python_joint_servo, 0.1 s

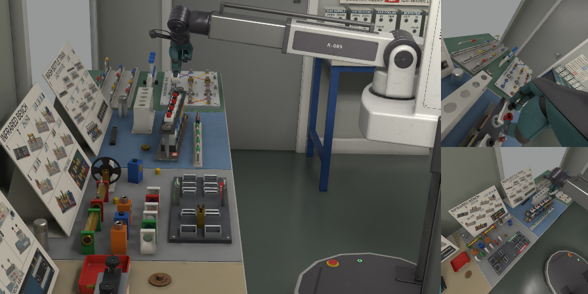R joints -8 95 213 -37 -89 81, 778 -9 197, 0 0 -100, 26 -96 0, 31, tips 15 23 122, 24 73 123, 6 66 122, -8 28 65, -17 31 57. Torso joints 640. Base. Camera 61 2127 849, 23 -90 -38, -96 -26 3
arm.servo_j([-0.136, 1.653, 0.213, -0.642, -1.557, 1.419])
arm.gripper.move(0.031)
arm.move_thumb(0.015, 0.023, 0.122)
arm.move_index(0.024, 0.073, 0.123)
arm.move_middle(0.006, 0.066, 0.122)
arm.move_ring(-0.008, 0.028, 0.065)
arm.move_little(-0.017, 0.031, 0.057)
torso.move(0.640)
base.move(0.000, 0.000, 0.000)

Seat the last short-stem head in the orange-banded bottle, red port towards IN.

arm.servo_j([-0.130, 1.636, 0.214, -0.643, -1.577, 1.462])
arm.gripper.move(0.016)
arm.move_thumb(0.016, 0.032, 0.120)
arm.move_index(0.023, 0.066, 0.122)
arm.move_middle(0.006, 0.064, 0.122)
arm.move_ring(-0.008, 0.029, 0.063)
arm.move_little(-0.016, 0.031, 0.059)
